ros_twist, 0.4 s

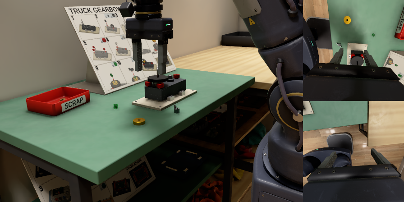R 266 -276 218, 0 0 -100, 0 -100 0, 110. L 445 128 112, 1 -1 -100, 100 3 1, 63. Camera -21 703 263, 60 -74 -31, -78 -62 -3

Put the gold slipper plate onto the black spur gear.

right_twist: {linear: {x: 0.000, y: 0.000, z: 0.000}, angular: {x: 0.00, y: 0.00, z: 0.00}}
right_gripper: {position: 0.110}
left_twist: {linear: {x: -0.068, y: 0.180, z: -0.118}, angular: {x: 0.00, y: 0.00, z: 0.00}}
left_gripper: {position: 0.063}
